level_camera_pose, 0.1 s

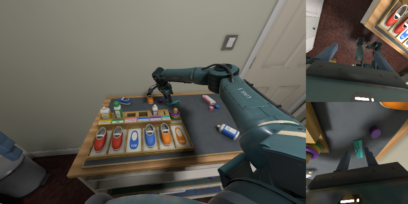R 106 397 582, 35 92 19, -45 -1 89, 44. L -342 209 83, 0 100 0, 90 0 43, 110. Base. Camera 461, 0 59 81, 100 0 0
R526599396535592519455499589044 L414552271500600500590500543110 B500500500

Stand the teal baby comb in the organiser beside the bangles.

R528602398538591516461500592044
